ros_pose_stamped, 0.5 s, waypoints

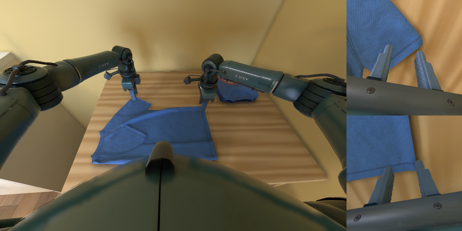R 520 -174 804, -1 1 -100, 100 -1 -1, 35. L 614 159 803, 0 0 -100, 100 -1 0, 35. Base. Head -4 52. Camera 104 -5 1267, 61 -4 -79, -7 -100 0
right_pose: {position: {x: 0.5195, y: -0.1737, z: 0.8041}, orientation: {x: -0.710, y: -0.705, z: 0.001, w: 0.004}}
right_gripper: {position: 0.0351}
left_pose: {position: {x: 0.6140, y: 0.1586, z: 0.8031}, orientation: {x: 0.710, y: 0.704, z: -0.001, w: 0.002}}
left_gripper: {position: 0.0354}
base: {forward: 0.0000, left: 0.0000, turn_left: 0.000}
head: {pan: -0.069, tilt: 0.907}

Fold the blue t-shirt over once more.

right_pose: {position: {x: 0.5175, y: -0.1746, z: 0.7959}, orientation: {x: -0.710, y: -0.704, z: 0.000, w: 0.004}}
left_pose: {position: {x: 0.6111, y: 0.1677, z: 0.7953}, orientation: {x: 0.710, y: 0.704, z: 0.001, w: 0.002}}
head: {pan: -0.070, tilt: 0.907}
